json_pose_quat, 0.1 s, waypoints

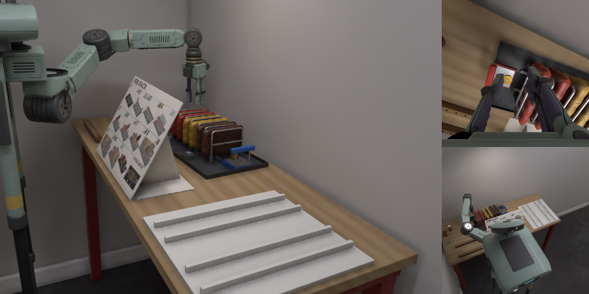R 783 151 137, 6 3 -100, 43 -90 0, 42. Base. Camera 173 -1331 505, 42 84 -34, 90 -43 5
{"arm": {"position": [0.783, 0.151, 0.137], "rotation": [0.006, -0.975, -0.221, -0.031], "gripper": 0.042}, "base": [0.000, 0.000, 0.000]}

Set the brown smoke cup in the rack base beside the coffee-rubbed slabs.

{"arm": {"position": [0.763, 0.250, 0.123], "rotation": [0.010, -0.963, -0.267, -0.042], "gripper": 0.046}}
